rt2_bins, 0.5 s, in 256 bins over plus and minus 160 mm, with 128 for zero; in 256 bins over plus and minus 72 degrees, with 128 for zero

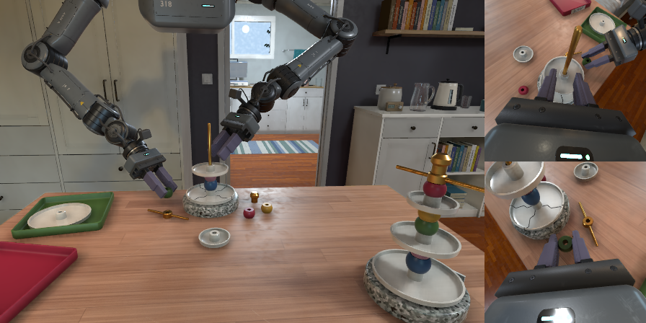R 406 -94 874, 52 57 -64, 74 -67 0, 29. L 421 45 975, 36 -67 -64, -88 -47 -1, 35. Base. Camera 1161 -49 1186, -93 20 -30, 21 98 1

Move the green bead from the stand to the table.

0 129 127 117 128 128 128 222 136 114 118 127 129 127 161 128 128 128
